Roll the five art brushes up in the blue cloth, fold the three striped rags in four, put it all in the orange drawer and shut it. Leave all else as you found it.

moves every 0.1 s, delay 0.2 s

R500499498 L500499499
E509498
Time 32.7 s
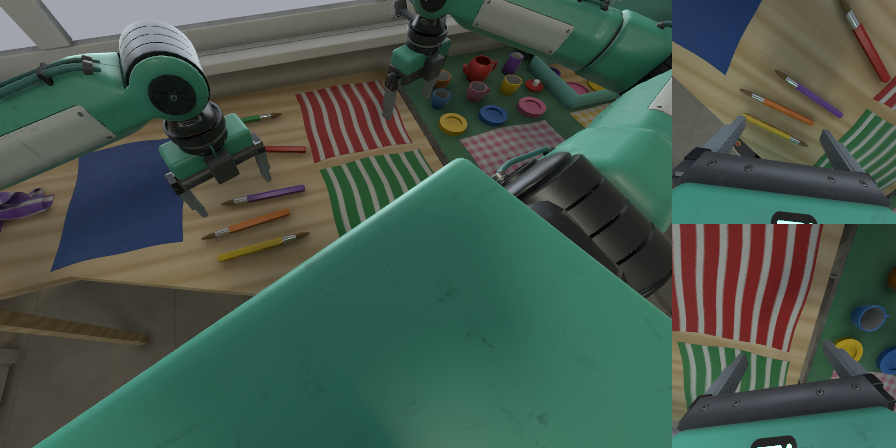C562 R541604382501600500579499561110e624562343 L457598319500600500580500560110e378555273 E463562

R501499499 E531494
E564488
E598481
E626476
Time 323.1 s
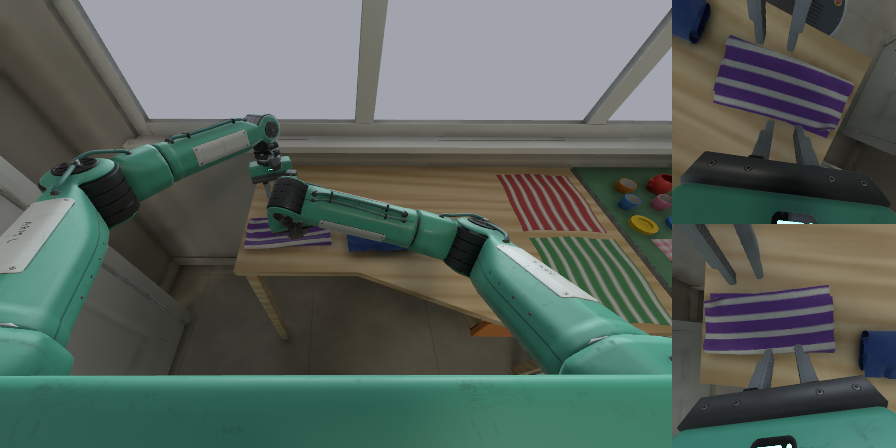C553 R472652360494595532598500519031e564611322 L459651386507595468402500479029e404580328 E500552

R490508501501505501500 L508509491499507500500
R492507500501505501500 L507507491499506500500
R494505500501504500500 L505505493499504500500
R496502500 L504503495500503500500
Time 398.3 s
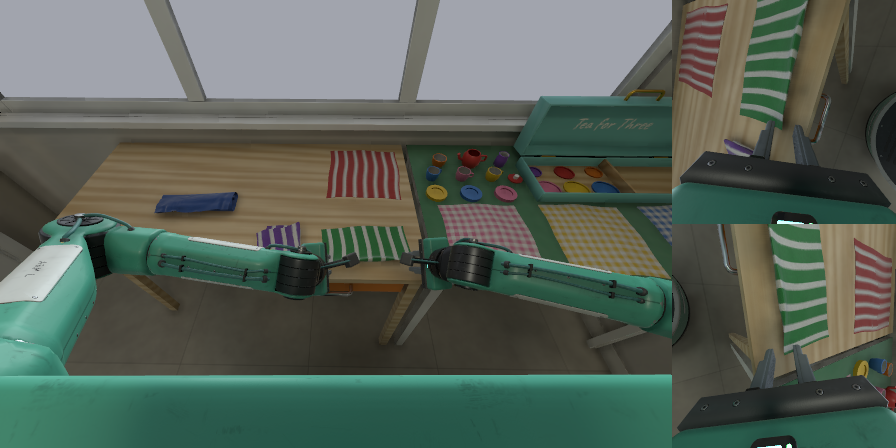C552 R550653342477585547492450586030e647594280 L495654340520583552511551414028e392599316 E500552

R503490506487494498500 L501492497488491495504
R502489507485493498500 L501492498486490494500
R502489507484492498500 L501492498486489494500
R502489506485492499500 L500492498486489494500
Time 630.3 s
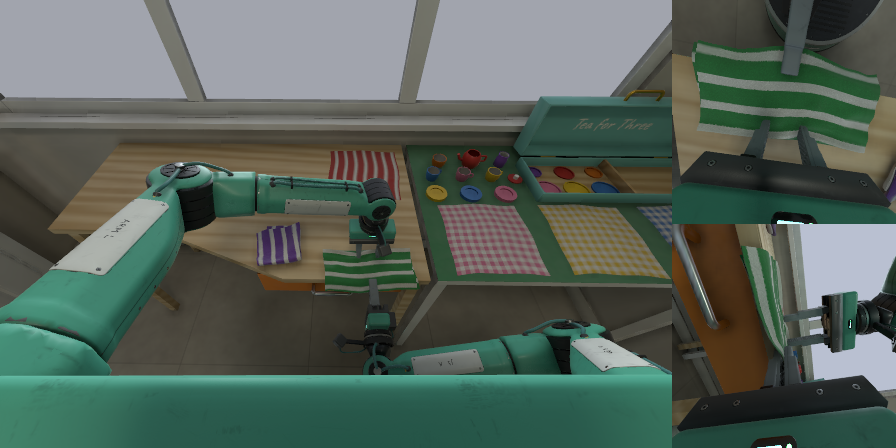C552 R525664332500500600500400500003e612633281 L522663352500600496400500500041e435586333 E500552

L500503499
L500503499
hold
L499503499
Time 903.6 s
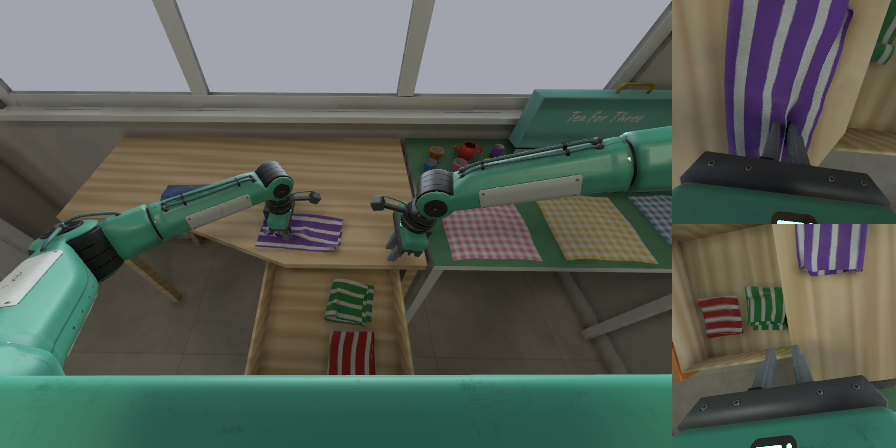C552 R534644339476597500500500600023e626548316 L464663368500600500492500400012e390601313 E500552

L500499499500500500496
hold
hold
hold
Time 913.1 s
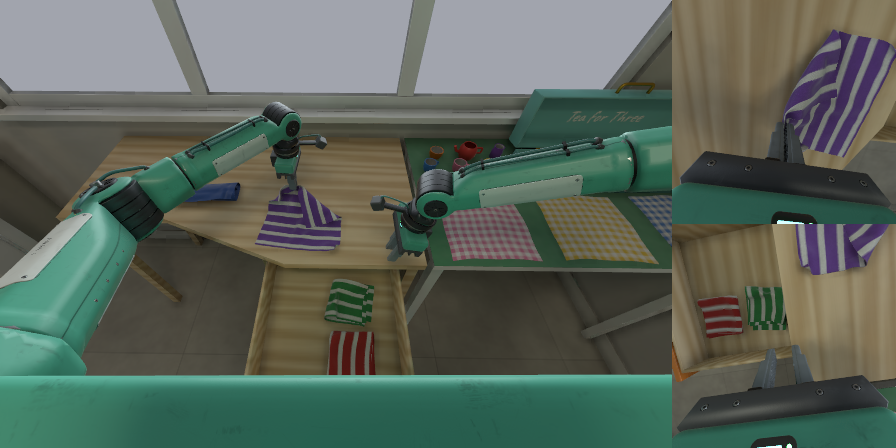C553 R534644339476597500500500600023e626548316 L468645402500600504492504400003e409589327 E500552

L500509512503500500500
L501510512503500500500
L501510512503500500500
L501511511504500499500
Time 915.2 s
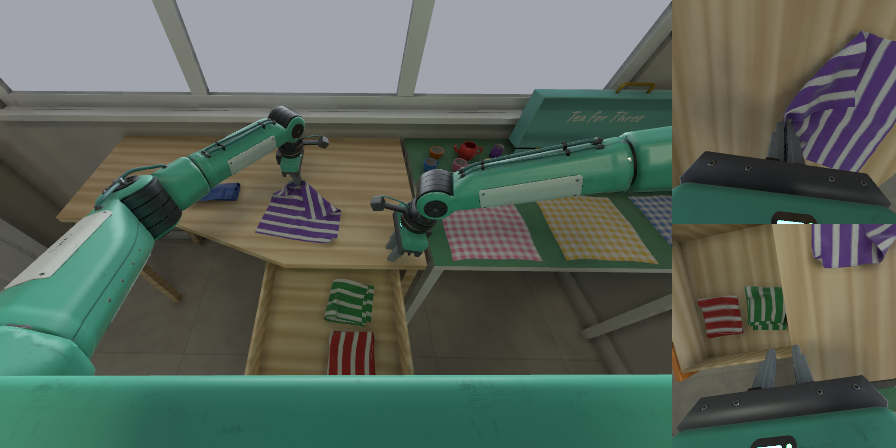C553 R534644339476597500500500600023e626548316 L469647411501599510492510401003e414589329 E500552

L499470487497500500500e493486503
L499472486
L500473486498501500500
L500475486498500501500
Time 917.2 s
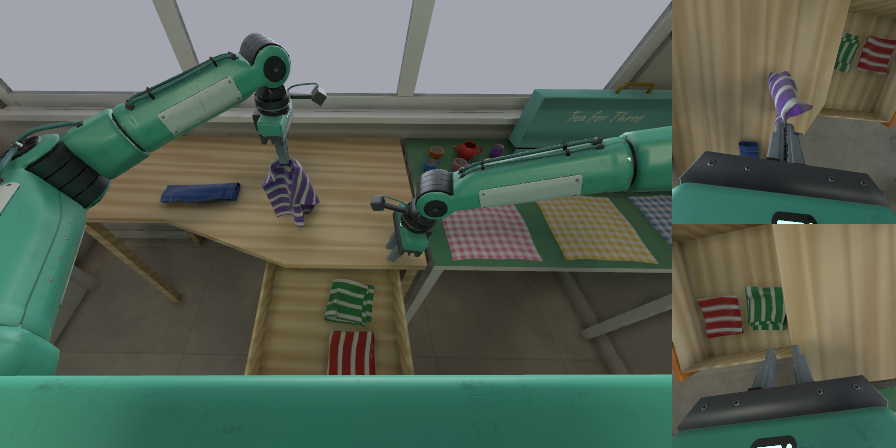C552 R534644339476597500500500600023e626547316 L469604382500600500492500400003e396568327 E500552

hold
hold
hold
hold
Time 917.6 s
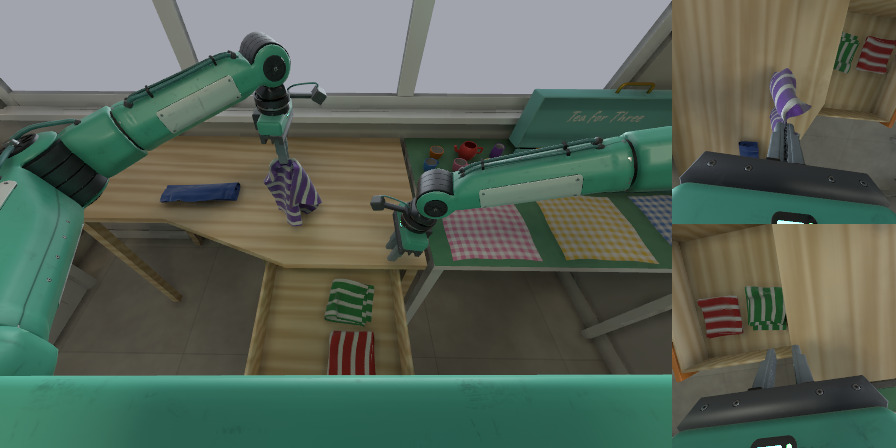C552 R534644339476597500500500600023e626547316 L469604382500600500492500400003e396568327 E500552

hold
hold
hold
hold
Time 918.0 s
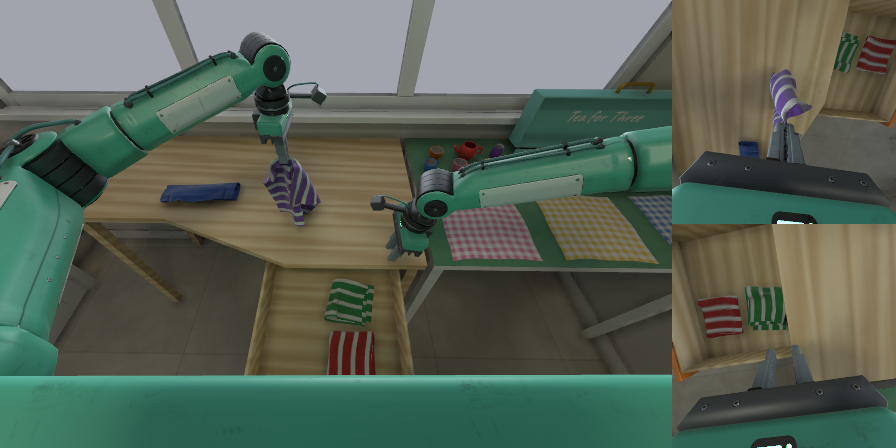C552 R534644339476597500500500600023e626547316 L469604382500600500492500400003e396568327 E500552

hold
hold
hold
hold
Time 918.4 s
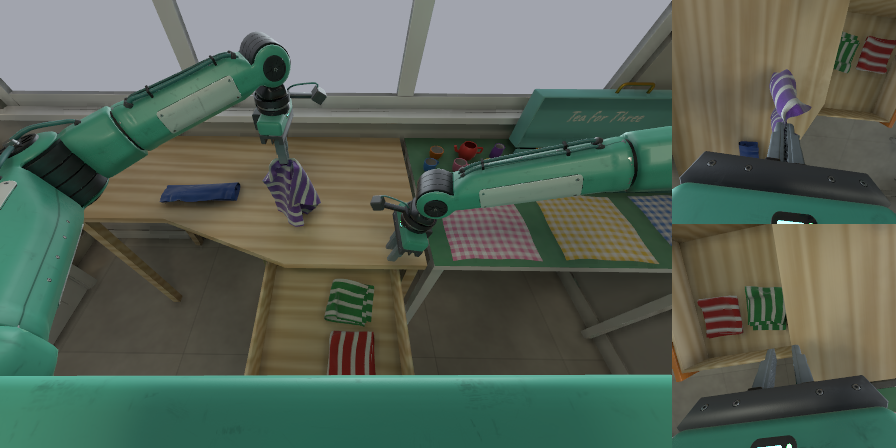C552 R534644339476597500500500600023e626547316 L469604382500600500492500400003e396568327 E500552

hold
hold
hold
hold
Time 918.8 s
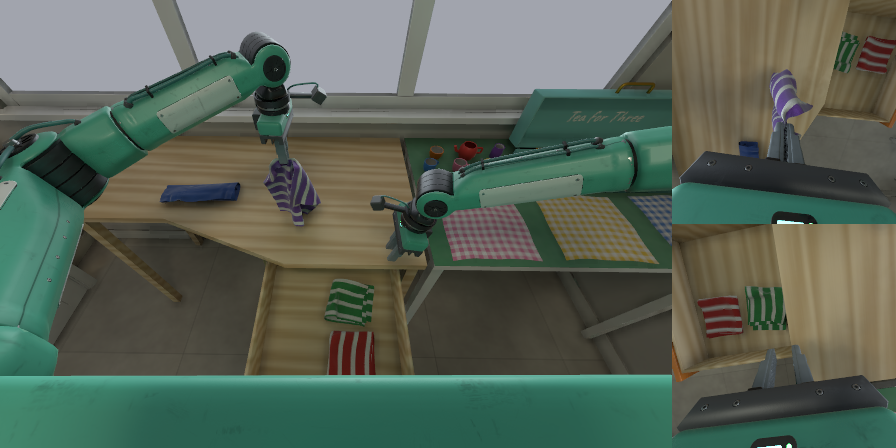C552 R534644339476597500500500600023e626547316 L469604382500600500492500400003e396568327 E500552

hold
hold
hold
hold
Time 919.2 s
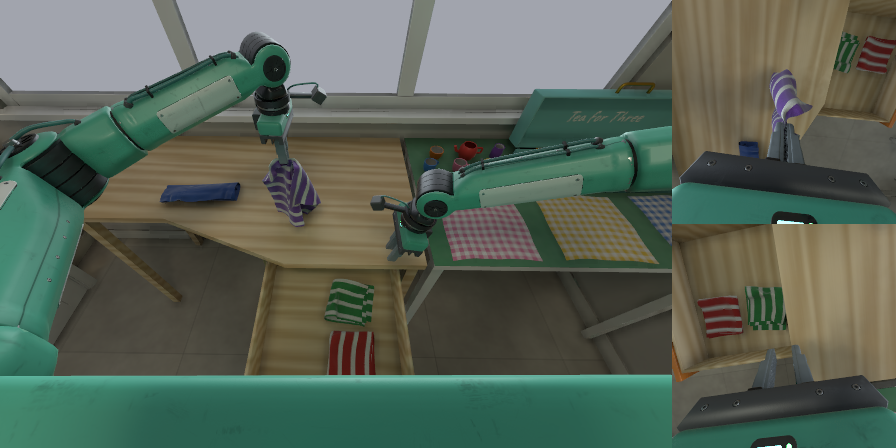C552 R534644339476597500500500600023e626547316 L469604382500600500492500400003e396568327 E500552

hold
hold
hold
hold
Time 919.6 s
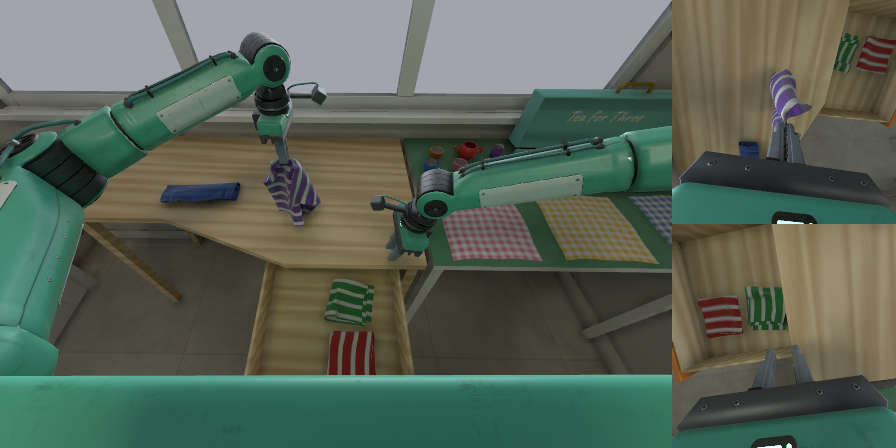C552 R534644339476597500500500600023e626547316 L469604382500600500492500400003e396568327 E500552

R498498501500500501503 L499498498500497500500
R496497503500500503504 L499498498500494500500
R495496505500500505500 L498498497500491500500
R494495507500500506500 L498499497500489500500
R493494508500500506500 L498498497500488500500
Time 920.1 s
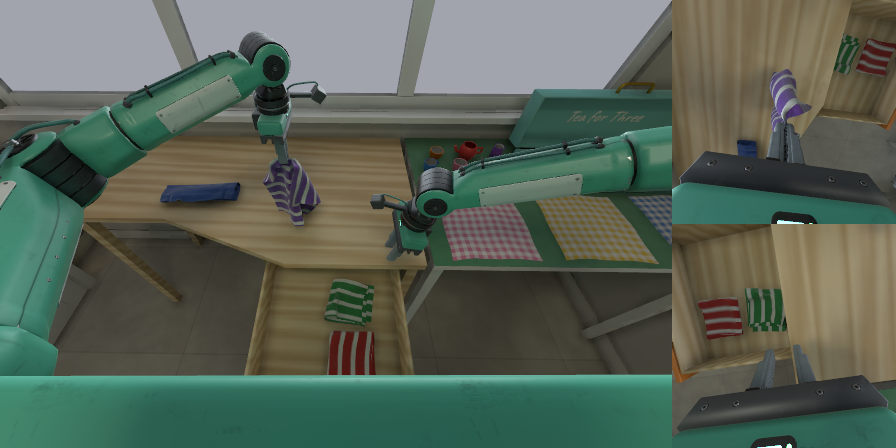C553 R532644341472596500500500600027e627548315 L469604381500600500499500400003e396568327 E500552

R492494509500500507503 L498498497500486500500
R490493510501500508500 L497498496500484500500
R490493511501500508500 L497498495500483500500
R489492511500500508500 L497498495500483500500e497496499
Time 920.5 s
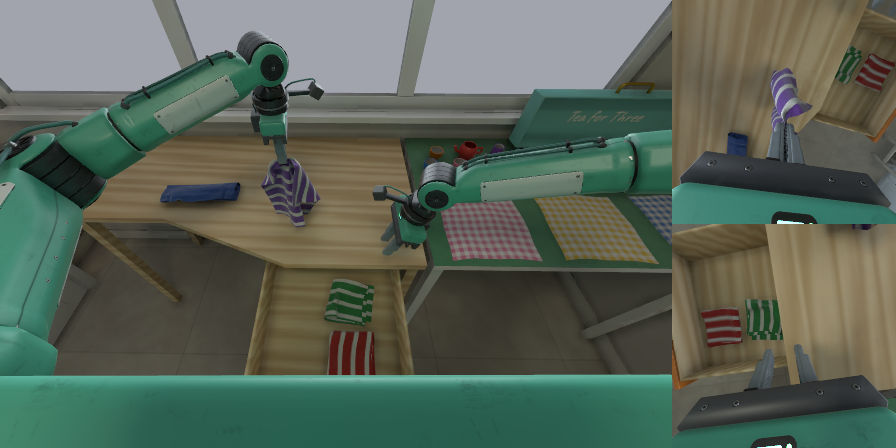C553 R530642344464593499499500600030e628551314 L468604380500600500516500401003e395569327 E500552

R489492511500500509500 L497498495500482500500e495488499
R489492512500500509500 L497498495500482500500e494490498
R489492512500500509503 L497498495500482500500
R488492511500500509500 L497498495500482500500
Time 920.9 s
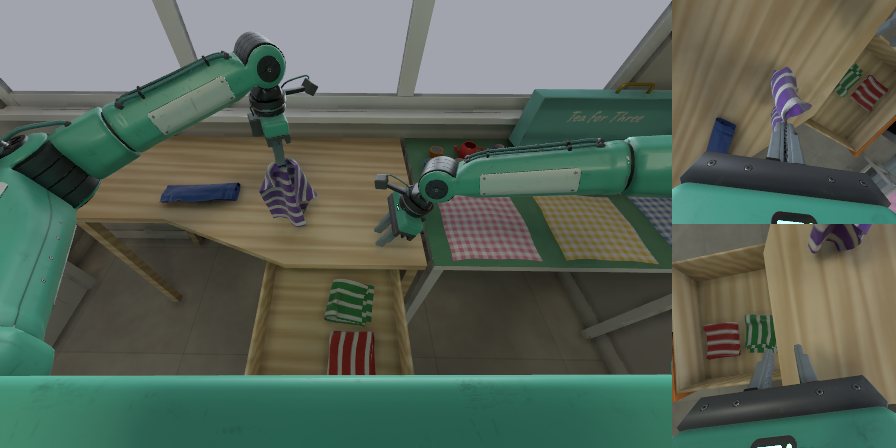C553 R525639349453588500500500600030e629554314 L467603379500600500541500409003e393566326 E500552

R488492511501500509500 L498498496500482500500
R489492510501500508500 L498498496500483500500
R489492510500500507503e498508502 L498498495500484500500
R489492510500500507500e496509503 L498498495500485500500
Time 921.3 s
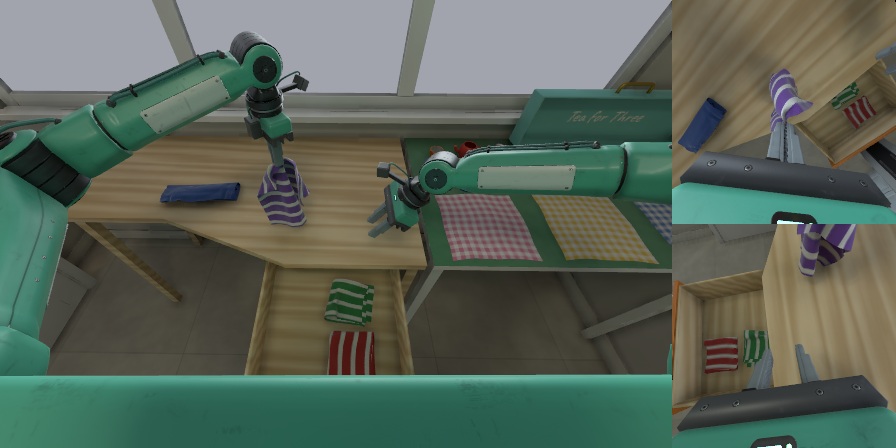C553 R520635355441581500499500600033e629558314 L466603377500600500565500424003e391566325 E500552

R488492509500500507500e496510503 L498499495500485500500
R488492510500500507500e496510503 L498498495500484500500
R487492510500500508500 L498499494500483500500
R486490511501500508500 L498498494500483500500
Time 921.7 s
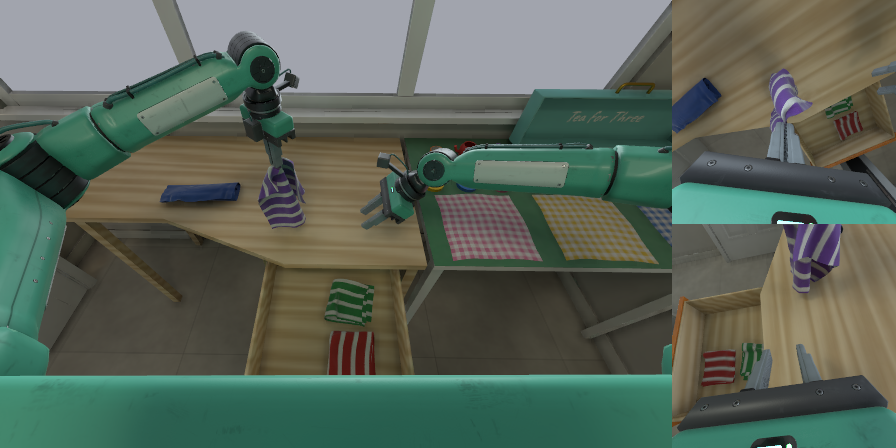C552 R516632360433575499499500600036e628562315 L465602375500600500580500441003e390567324 E500552

R485491510500500508503 L498498494500483500500
R485490511500500508500 L498498494500482500500
R486491510500500508503 L497498493500482500500
R486490510501500508500 L498499493500483500500e496497498
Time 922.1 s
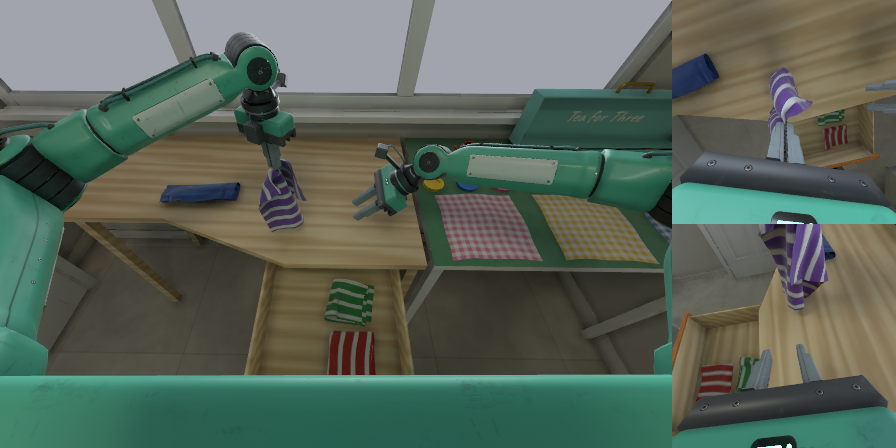C552 R510629364426568499499500600040e626567316 L465602374500600500591500459003e389567324 E500552

R486490510500500507500 L498499493500484500500e495492498
R486491510500500507500 L499498494500484500500e496495498
R487492509500500506503 L498498495500485499500e498498499
R488493507500500506500 L498499495500487500500
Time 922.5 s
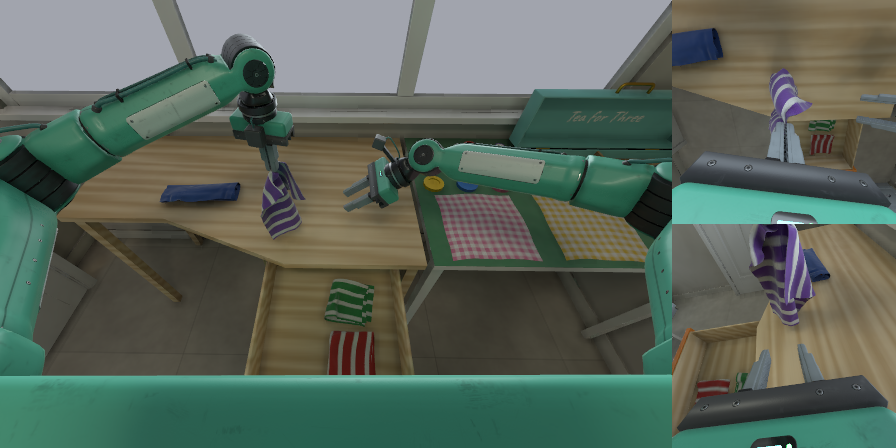C553 R505626369420559499499501600040e623572317 L464602371499600500599501483003e387566323 E500552

R490493507501501505500 L498499495500488500500
R492494505500501505500 L500498495500490500500
R493494504500500504500 L500498496500492500500
R495496502 L500499497500494500500
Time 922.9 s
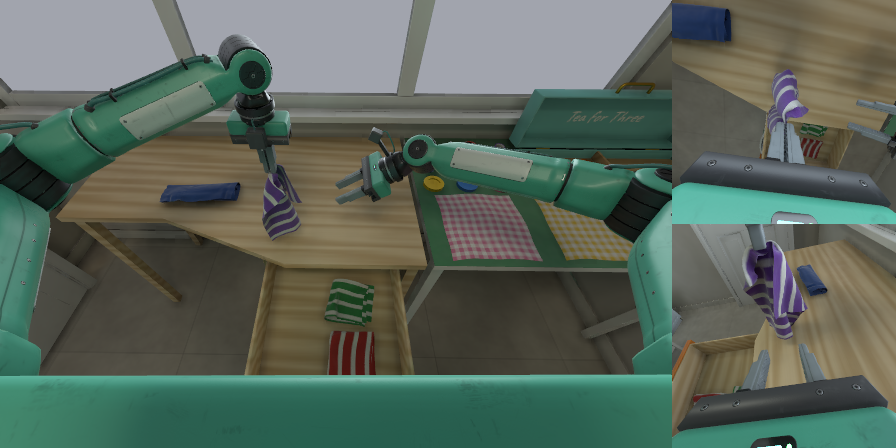C553 R500623373415552500500500600043e620576318 L463602370500600500600500503003e386566322 E500552

R496497501501500501503
R499498501501500501500 L499499498500499500500
hold
R500499499 L500499499
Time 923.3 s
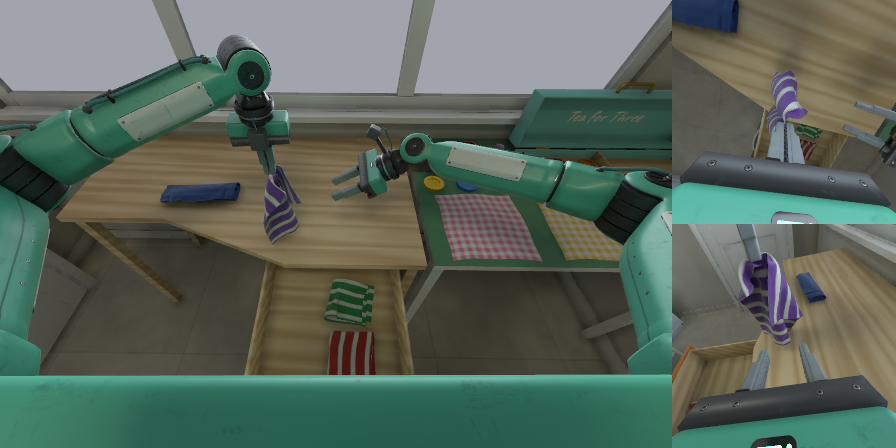C553 R498622374414550500500500600046e619578319 L463602369500600500600500509003e386566322 E500552

hold
hold
hold
hold
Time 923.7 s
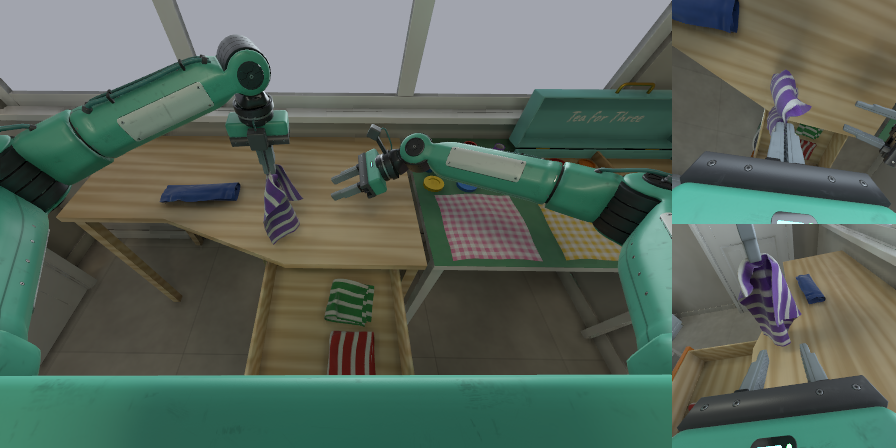C553 R498622374413550500499500600046e619578319 L463602369500600500600500509003e386566322 E500552

hold
hold
hold
hold
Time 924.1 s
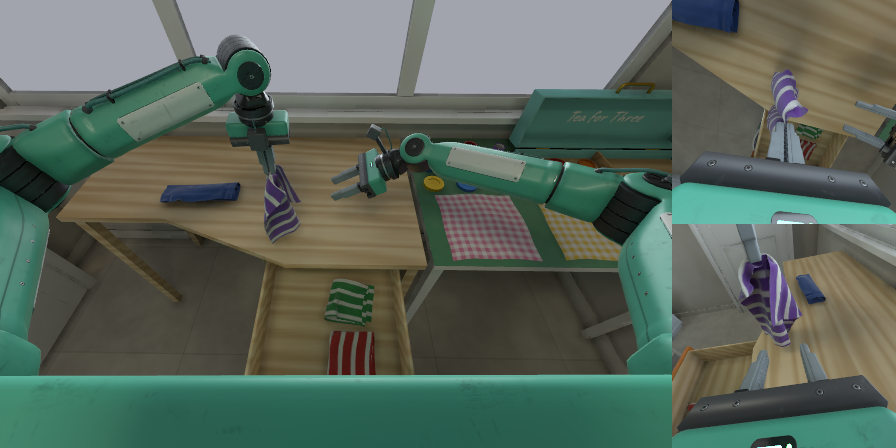C553 R498622374413550500499500600046e619578319 L463602369500600500600500509003e386566322 E500552

hold
hold
hold
hold
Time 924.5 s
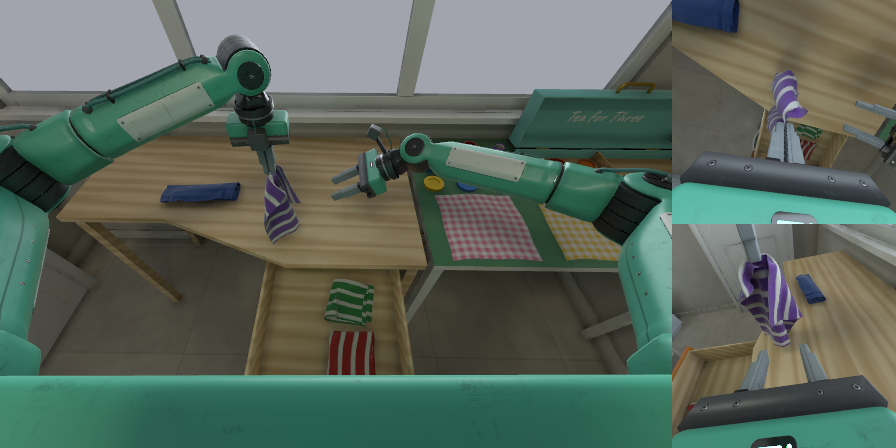C553 R498622374413550500499500600046e619578319 L463602369500600500600500509003e386566322 E500552

hold
hold
hold
hold
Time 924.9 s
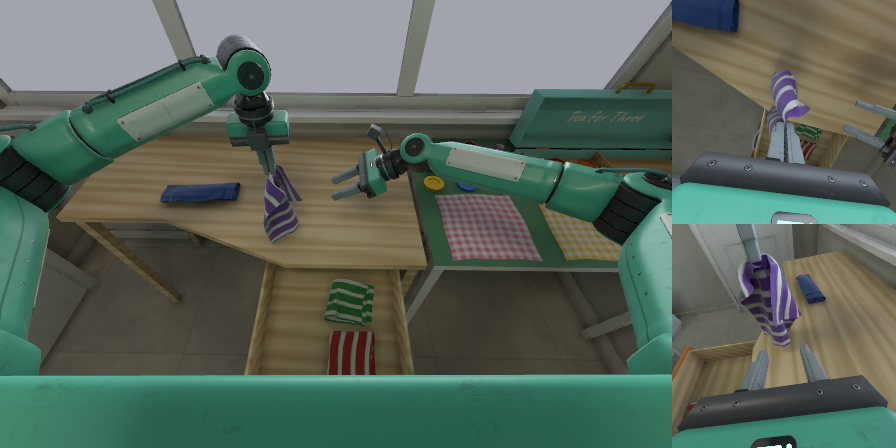C553 R498622374413550500499500600046e619578319 L463602369500600500600500509003e386566322 E500552

hold
R496499498500500502497
R491500498500500504500
R486502498500500506495e492514501
R483502498500500508495e490517501
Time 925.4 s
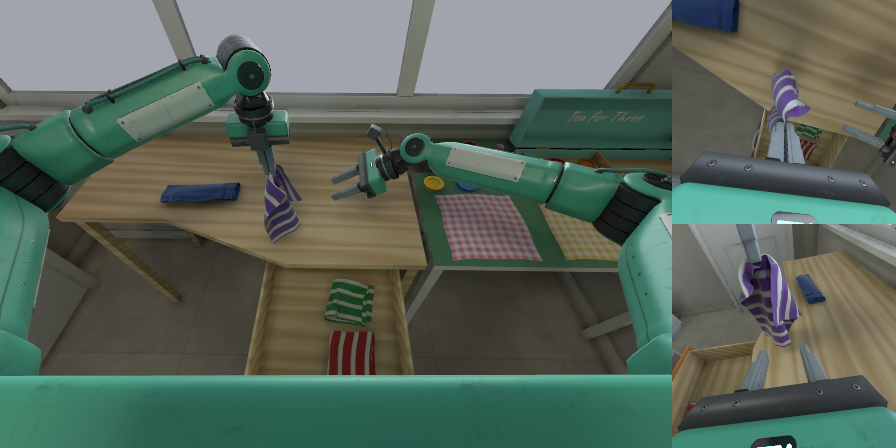C552 R497622373412548500499500600043e618580319 L463602369500600500600500509003e386566322 E500552

R481502497500500508500e487522501
R480503497500500508500e487523500
R481502497500500506500e486519501
R483502498500500504496e487514502
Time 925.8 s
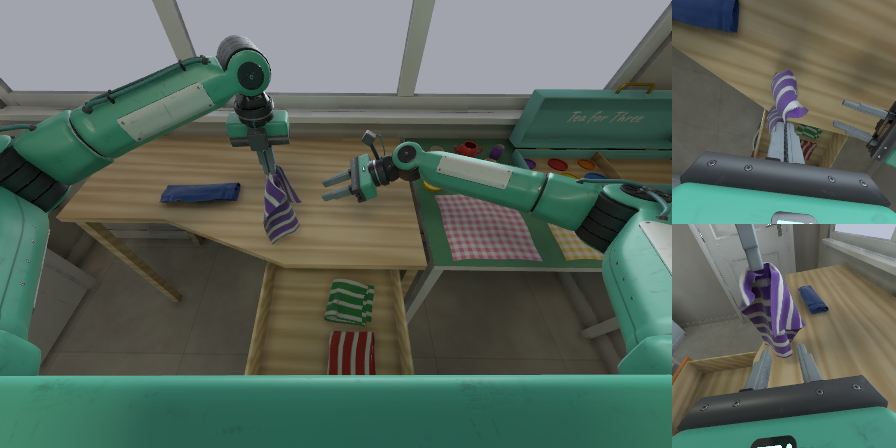C553 R491623373408539500500500600038e614587319 L463602369500600500600500509003e386566322 E500552

R484502498
R484503498
R485504498
R485505498500500500496
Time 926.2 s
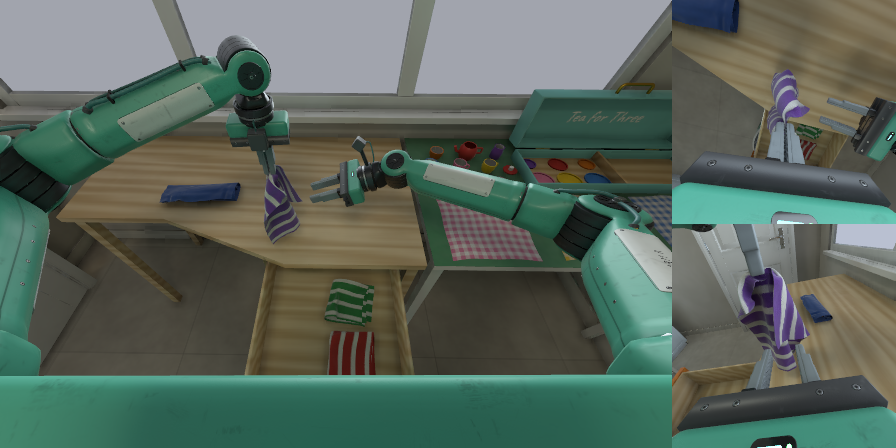C553 R483624373406534499499500600034e609591320 L463602369500600500600500509003e386566322 E500552

R486505499
R486504499
R488503499
R489503498500500500496e490501504
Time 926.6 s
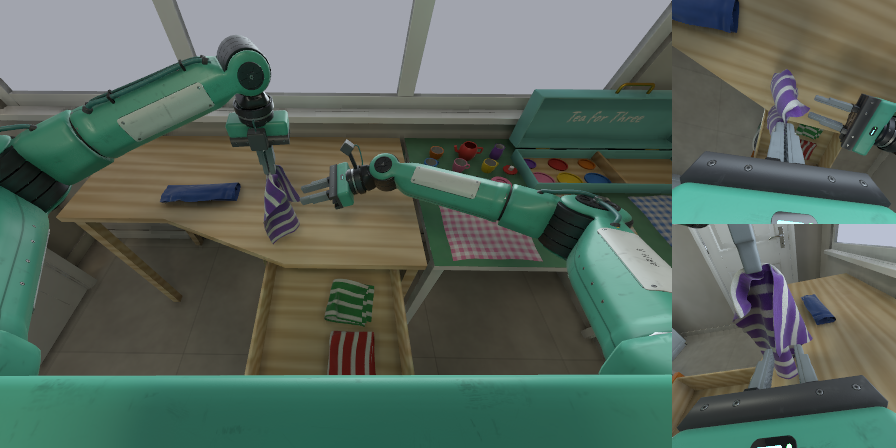C553 R477627372406534499499500600030e604593322 L463602369500600500600500509003e386566322 E500552

R492502498
R495500499
hold
R500499499
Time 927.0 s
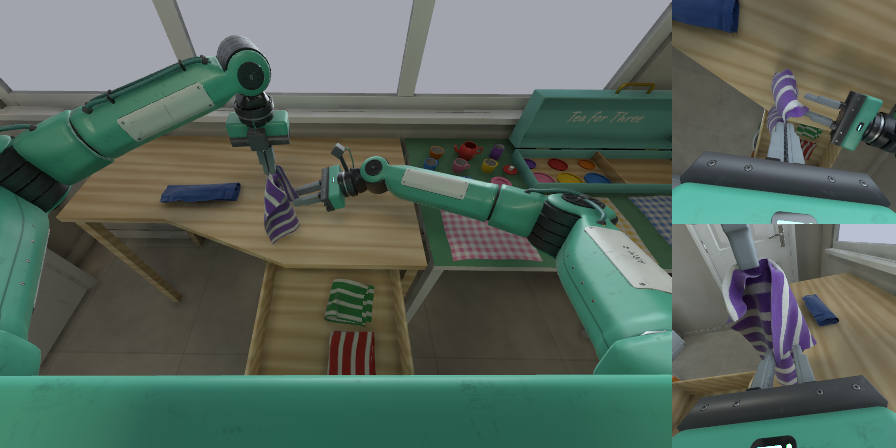C553 R473628372406534499499501600026e602593323 L463602369500600500600500509003e386566322 E500552

hold
hold
R500499499501500500474
hold
hold
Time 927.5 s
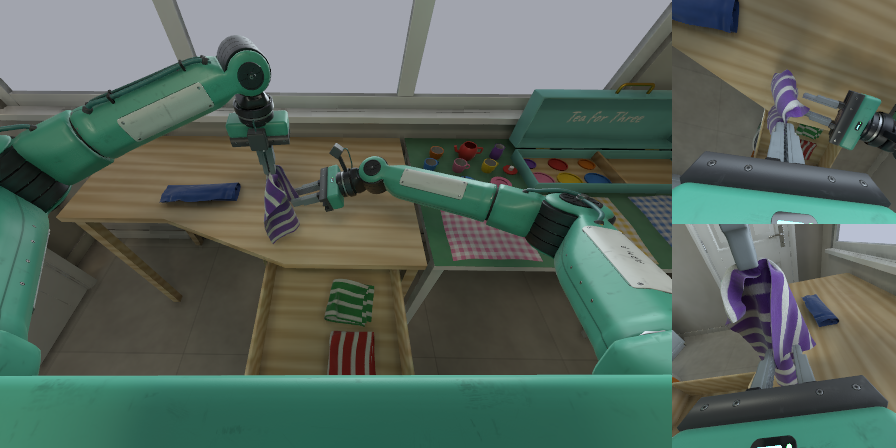C553 R473628372406534499499500600025e601594323 L463602369500600500600500509003e386566322 E500552

hold
hold
hold
hold
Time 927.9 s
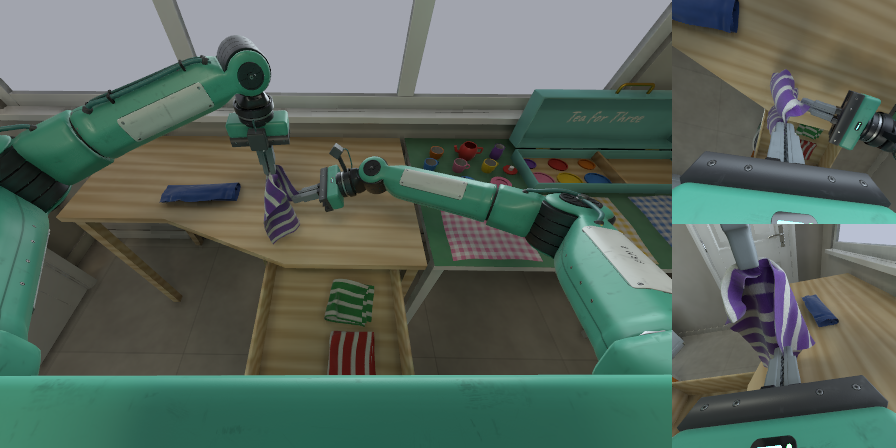C553 R473628372406534499499500600002e601594323 L463602369500600500600500509003e386566322 E500552

hold
hold
hold
R504497499500500498500 L500499499501502500500
R507495499500500496500 L500499499501506500500
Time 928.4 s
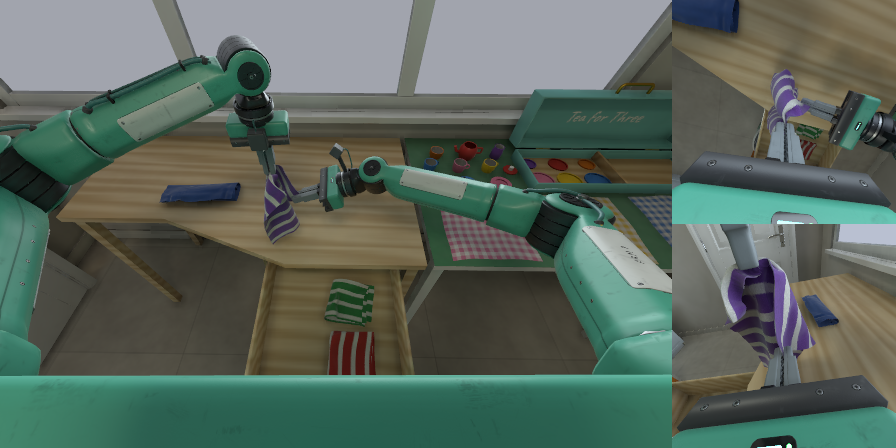C553 R473628372406534499499500600002e601594323 L463602369500600500600500509003e386566322 E500552

R511492499500500494500 L499500499500510500500
R512491499500500492500 L499500499500512500500
R514489499500501491500 L499500499500514500500
R514488498500500490500 L499500498500516500500
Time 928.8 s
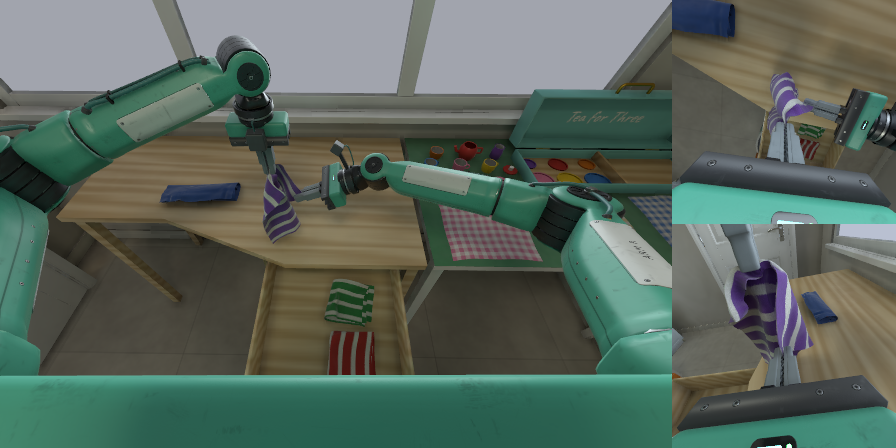C553 R476626372408540499499500600002e604586325 L463602369500600500600500499003e385566321 E500552

R515487499500500489500e504463507 L498500498500517500500
R515486499500500489500e503462506 L498501499500518500500
R513486498500500490500e501464505 L499501499500518500500
R511487498500500491500 L500500499500517500500
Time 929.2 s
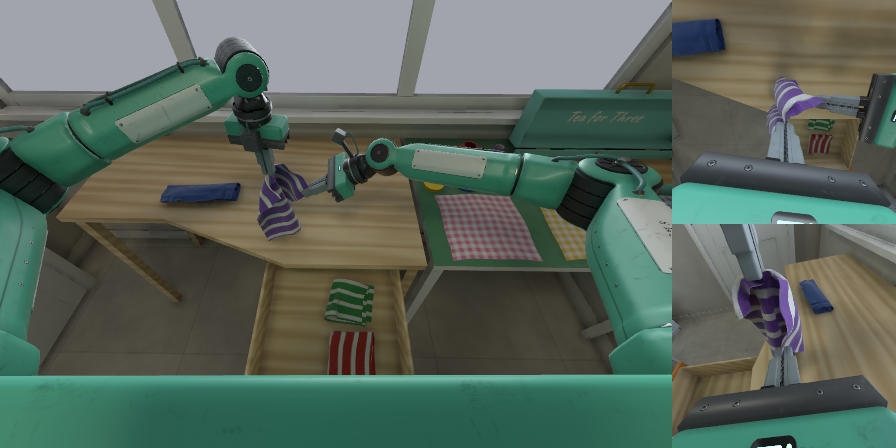C553 R481622372415553500500500600002e607570327 L462602369500600500597500476003e385566321 E500552

R509487498500500491500 L500500499501516500500
R508486498500500491500 L499501499501516500500
R507486497500500491500 L499501498501516500500
R507485498500500491500 L500501498501516499500
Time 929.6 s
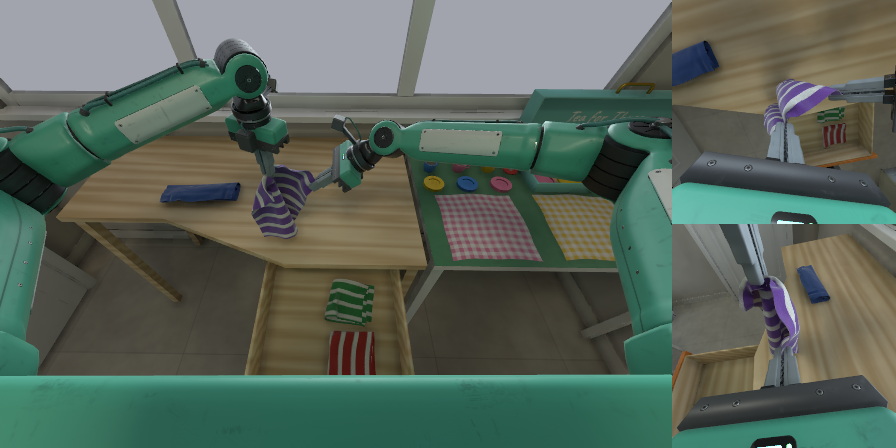C553 R486616371424565500500500600002e607557328 L462603369500600501587500450003e384566321 E500552

R507486497500500491500 L501501498501517499500
R506485497500500491500 L500501498501517499500
R506485497500500492500 L500501498501517499500
R505484497500500492500e492476500 L500501497502516498500
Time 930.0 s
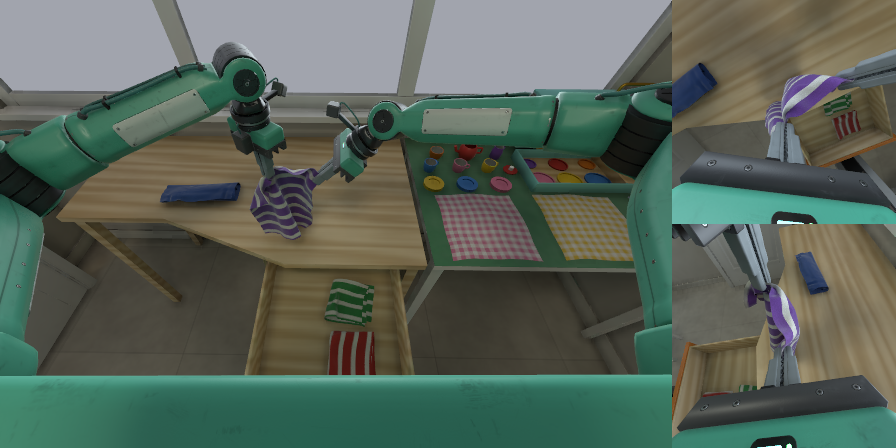C553 R489611371433574500500500600002e605546328 L462604369502600502572500431003e383567320 E500552

R505485496500500492500 L500501497502516498500e496501497
R504485496500500492500 L500501497502516498500
R503486497500500493500 L500501498502515497500
R502487497500500493500 L501502498502515497500
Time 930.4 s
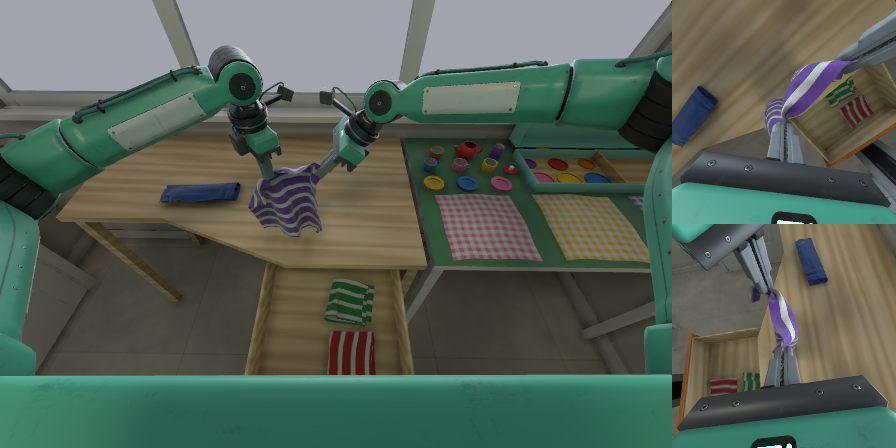C552 R491605370442581499499500600002e603536328 L462605368505600503554500416003e381568319 E500552

R501487497500500493500 L501501498502515496500
R500487496501500493500 L501501497502514495500
R500487496501500494500 L502501497502515492500
R500486496500500494500 L503501497502515490500
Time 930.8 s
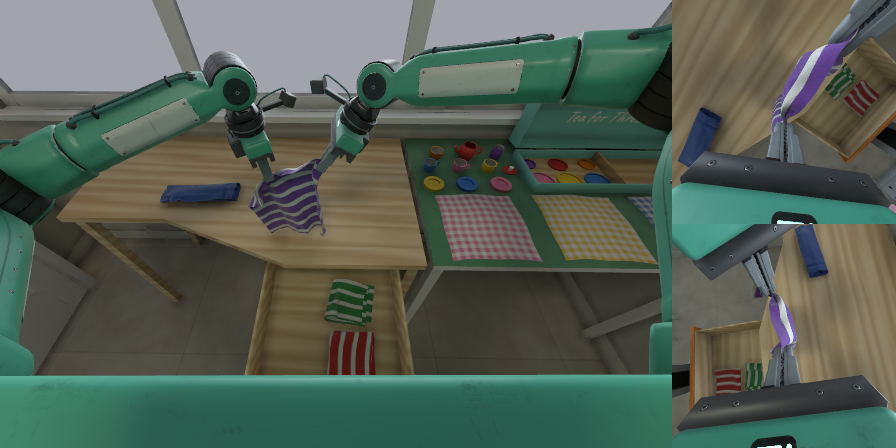C553 R491601369449586499499500600002e599530328 L462606368510599504537500407003e379570316 E500552

R501486496500500494500 L504501498502515489500
R500486496500500494500 L504501498502515489500
R500489496500500495500 L505501498502513490500e493507493
R500490496500500496500e491490499 L504500498501511491500
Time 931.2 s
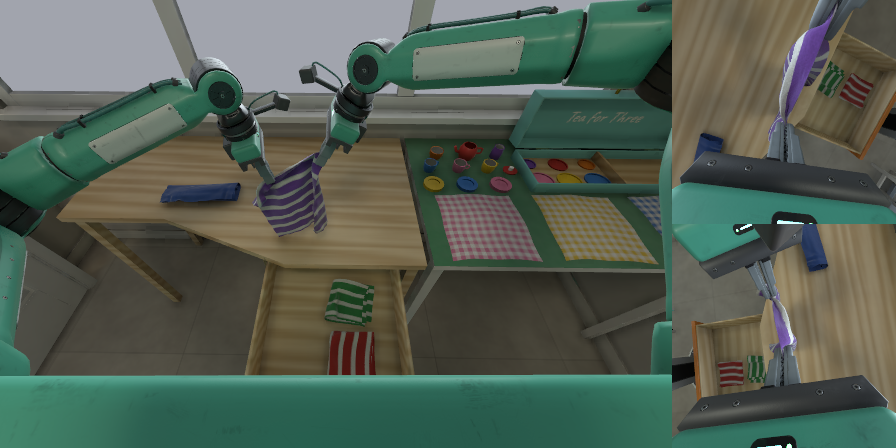C553 R491596368457590500499500600002e596524327 L463607367525597503517499401003e375574312 E500552

R501493497500500497500e493492499 L503500498501508493500
R501494498 L502500498501505495500
L502500498501503498500
hold
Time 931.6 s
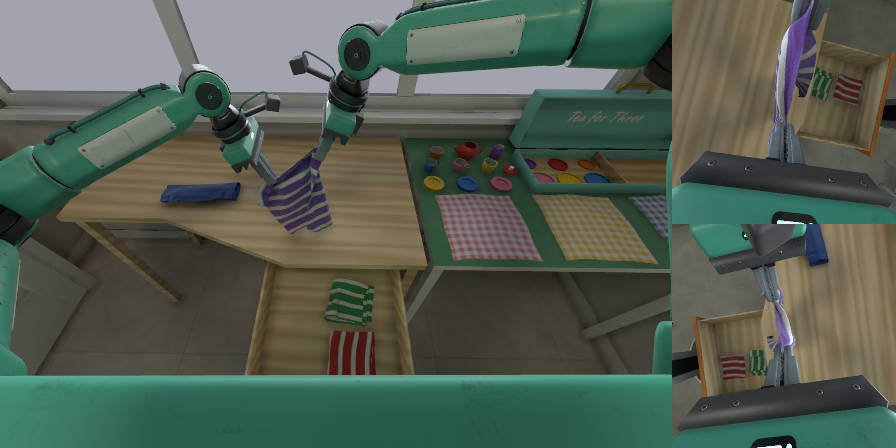C552 R491592367462593500499500600002e594520326 L465607367537593501502500400003e373575310 E500552

hold
hold
hold
L500499499500500500510
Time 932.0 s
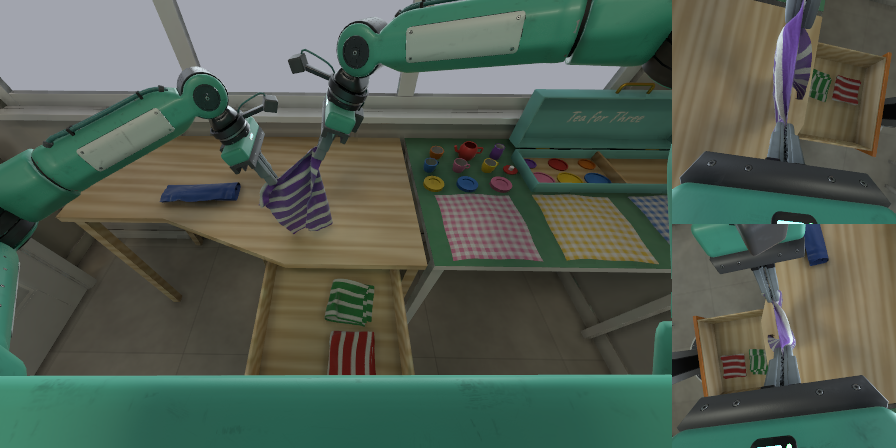C553 R491592367462593500499500600002e593520326 L465607367538593500500500400003e373575310 E500552

L500499499500500500506
hold
hold
L501499499500500500509
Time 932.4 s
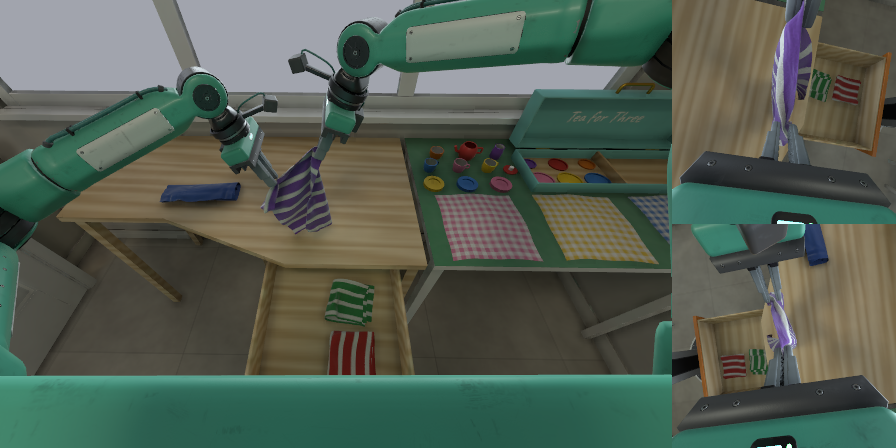C552 R491592367462593500499500600002e594520326 L465607367538593500500500400007e373575310 E500552

hold
hold
hold
L501499499500500500508
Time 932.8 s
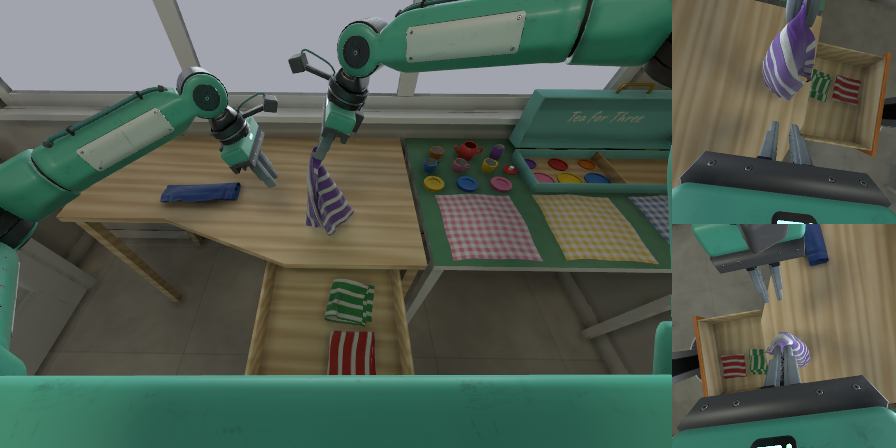C552 R491592367462593500499500600002e594520326 L465607367538593500500500400016e373575310 E500552

hold
L500499499
L498498499500500499500
L495497499500500498504
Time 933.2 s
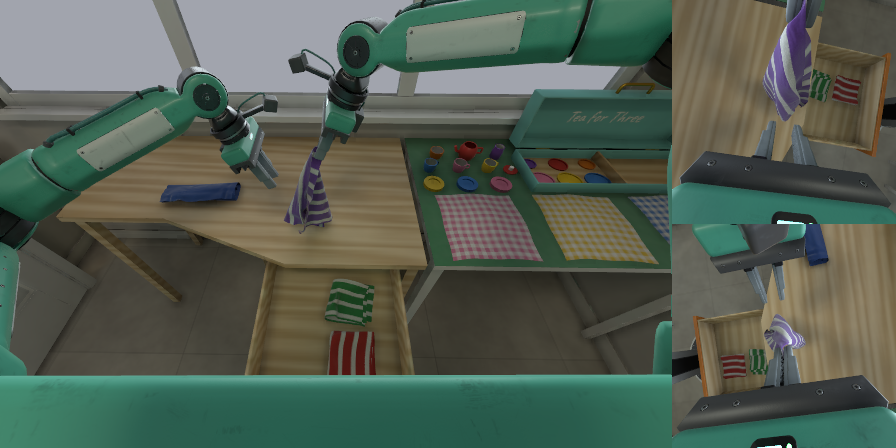C552 R491592367462593500499500600002e594520326 L465607367538593500500500400024e373575310 E500552

L490496498500500496500
L487494498500500493500
L484494499500500492500
L483494499500500491504
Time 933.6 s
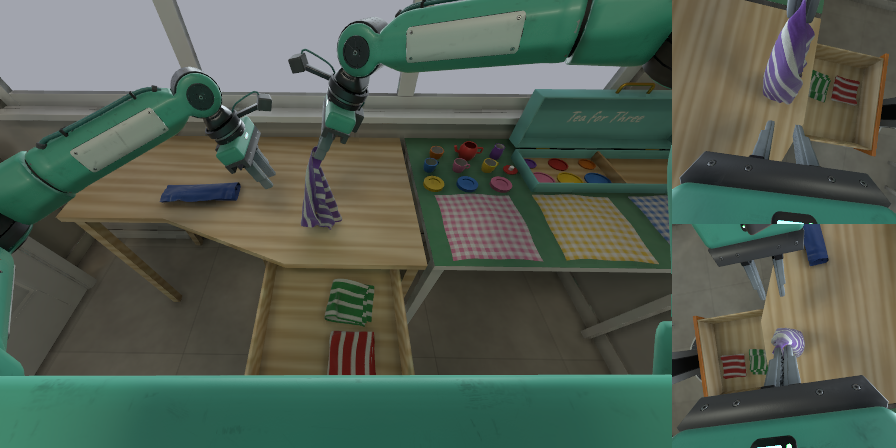C553 R491592367462592500499500600002e593520326 L461606366542591500500500400028e369576306 E500552

L484495500500500491500
L487497500500500491500
L489500499500500491500
L489503499500500491500
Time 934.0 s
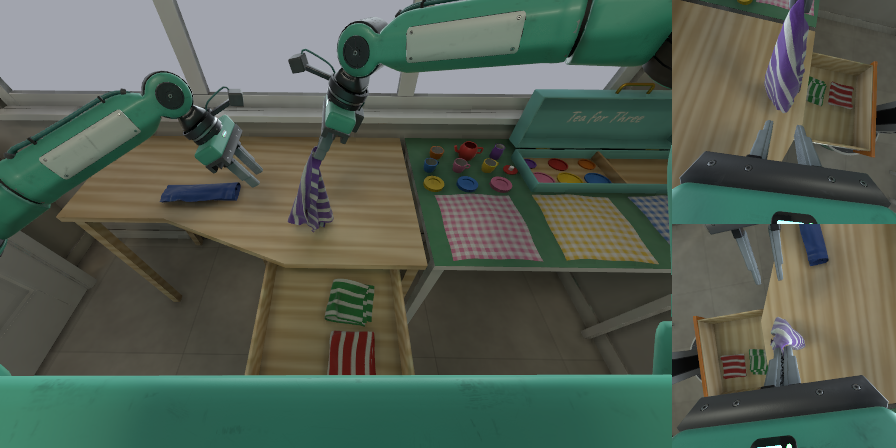C552 R491592367462593500499500600002e594520326 L455604367553585500500500400032e363578299 E500552

L489507499500500490500
L490511499500499489504
L491514499500499489500
L491516499500500489500
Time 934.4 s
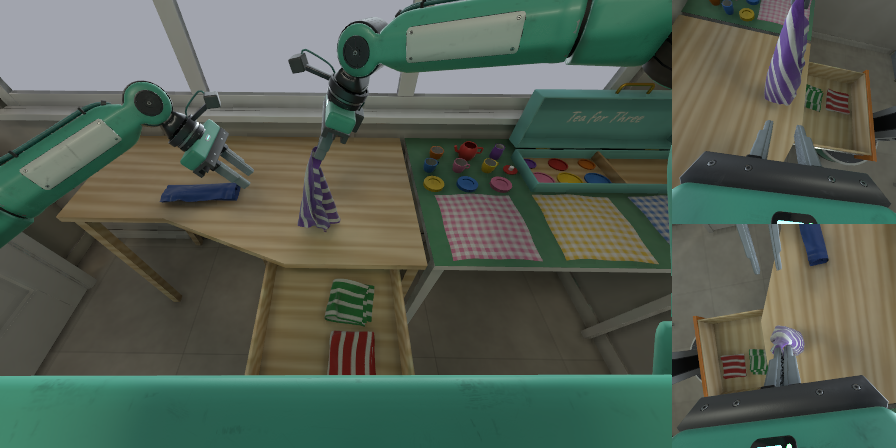C552 R491592367462592500499500600002e594520326 L450607367564576500500500400033e359582292 E500552

L492516499500500490500
L493517499500500490500e497510489
L493515499500500491500
L494513498500500493504
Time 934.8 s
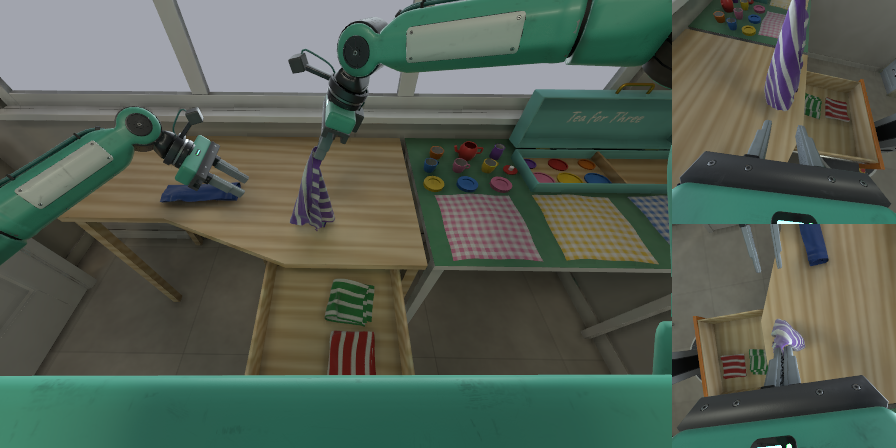C552 R491592367462593500499500600002e594520326 L446614367577564500501500400036e357587286 E500552

L497509499500500495500
L499505499500500497500
L500502499
hold
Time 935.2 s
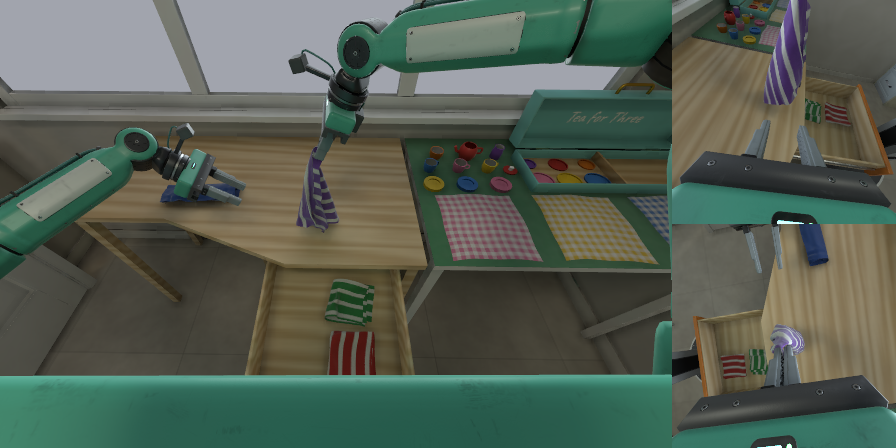C552 R491592367462593500499500600002e594520326 L444619367581558500500500400040e357590283 E500552

L501499499
hold
hold
hold
